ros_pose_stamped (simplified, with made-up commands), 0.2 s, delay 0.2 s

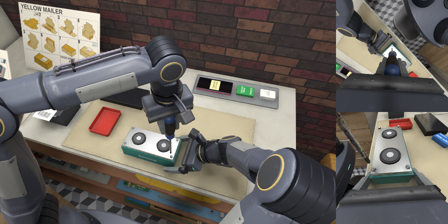R 410 -35 825, -3 81 -58, 100 4 1, 110. L 379 -44 1042, 0 0 -100, -68 73 0, 29. Base. Camera 69 -184 1542, 56 25 -79, 37 -93 -4
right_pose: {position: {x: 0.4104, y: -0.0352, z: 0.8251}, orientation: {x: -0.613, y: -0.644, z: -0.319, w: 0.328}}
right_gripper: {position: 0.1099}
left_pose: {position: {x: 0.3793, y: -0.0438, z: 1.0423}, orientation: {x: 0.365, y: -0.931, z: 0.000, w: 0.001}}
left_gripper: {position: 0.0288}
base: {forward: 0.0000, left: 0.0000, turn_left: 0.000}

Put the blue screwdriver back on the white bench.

right_pose: {position: {x: 0.4110, y: -0.0506, z: 0.8393}, orientation: {x: -0.613, y: -0.644, z: -0.319, w: 0.328}}
left_pose: {position: {x: 0.3787, y: -0.0439, z: 1.0428}, orientation: {x: -0.075, y: -0.997, z: -0.001, w: 0.002}}
left_gripper: {position: 0.0004}
